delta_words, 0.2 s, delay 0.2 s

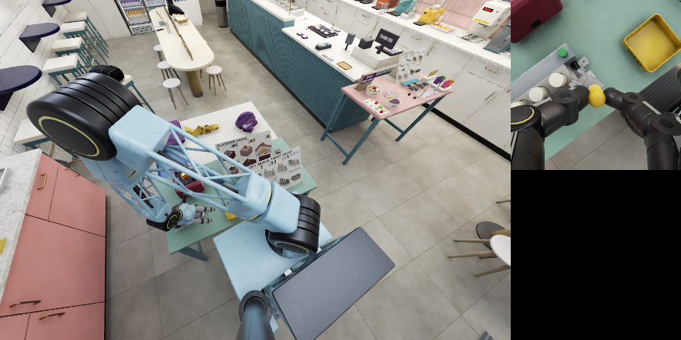R -334 905 318, 9 90 42, 97 2 -24, 11, tips 0 -18 174, 30 95 177, 0 17 177, -30 94 176. Base. Camera 1163, 0 84 54, 100 0 0

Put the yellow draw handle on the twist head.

R left 22 down 9 near 32 tipnear 6 cw 16 tipleft 3 close 11t500526486i500500500m500458475r500500500 B500500500
